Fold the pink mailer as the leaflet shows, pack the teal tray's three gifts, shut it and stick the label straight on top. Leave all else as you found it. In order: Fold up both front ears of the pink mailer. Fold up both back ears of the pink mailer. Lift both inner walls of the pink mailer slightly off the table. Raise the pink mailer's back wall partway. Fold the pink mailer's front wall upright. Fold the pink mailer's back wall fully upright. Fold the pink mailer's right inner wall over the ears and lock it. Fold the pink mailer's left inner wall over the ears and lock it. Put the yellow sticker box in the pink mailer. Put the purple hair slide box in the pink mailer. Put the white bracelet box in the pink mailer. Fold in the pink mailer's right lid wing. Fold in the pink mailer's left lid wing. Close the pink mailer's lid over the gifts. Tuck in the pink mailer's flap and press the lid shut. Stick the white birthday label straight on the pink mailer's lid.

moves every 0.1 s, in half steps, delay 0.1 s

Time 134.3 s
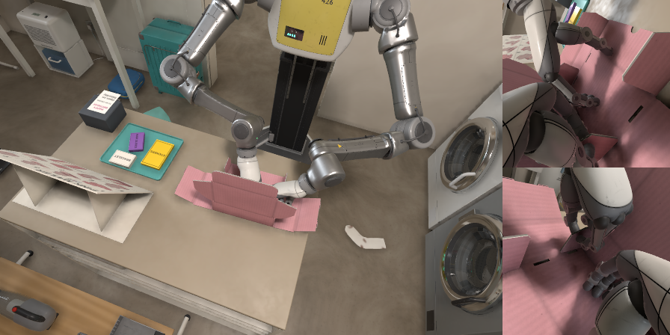C557 R513719370499600499516499401078t511504634i524599635m506598635r489600631e445666456 L533713348488590458596500473000t518457622i520443623m507452568r489453560e639669400

Rm500517501 L496494488t502478489
Rt500501500 L492480476t502478489
Rm501517501 L489478462t502478489
L488482456t501483492i503516490
Ri501501499 L488490456t501494498i501506497
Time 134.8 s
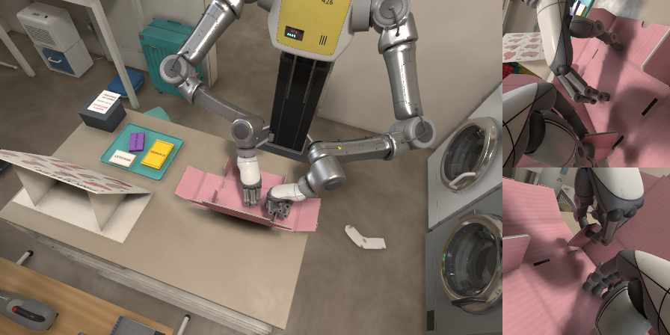C557 R513719370499600498516499401081t511503634i524599636m507603635r489600631e445666457 L531709341489591459596500473000t518457622i520444623m507452568r489453560e636665396

Rm500512501 L490496463t500501500i500499500
Rm500509501 L495500478
Rm500507501 Li500499500
Rm500506501 Lt500500499i500499500
Rm500505501 Lt500502500i500497500
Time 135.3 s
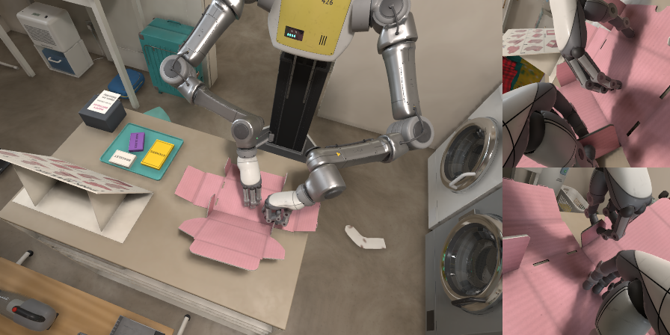C557 R513719370499600498516498401084t511502634i525600635m507605635r489600631e445666457 L530708336489591459596500473000t518459622i520441623m507452568r489453560e633663394

Rm500504502 Lt499507500i499492500m500501504r500501503
Rm500502502 Lt498510500i498489500m500501507r500501506
Rm500501502 L498502499t498510500i498489501m500502508
Rm500500502 L499504497m499500507r500501506
Rt500503501m500499501 Lm499500505r501502505
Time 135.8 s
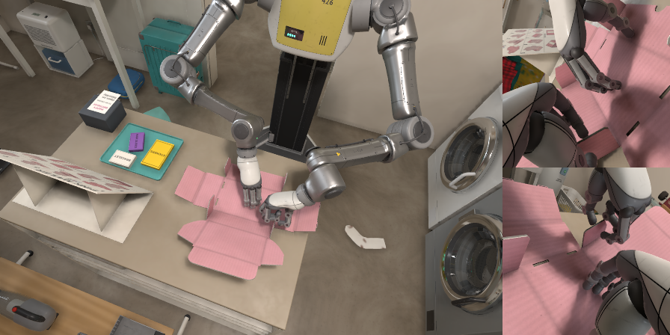C557 R513719370499600498516498401084t511502633i525600635m507605636r489600631e445666457 L530709336489591459596500473013t516470622i518428624m507454577r489455567e633663394

Rm500499501
Rt501504501m500498501 Lm500500502r500501502
Ri499499501m500501501
Rt500507501i499496501m500499501 L501486503t500502500i500498500r500500501
Rt501512501i499493501m500497501 L500462507m500499502
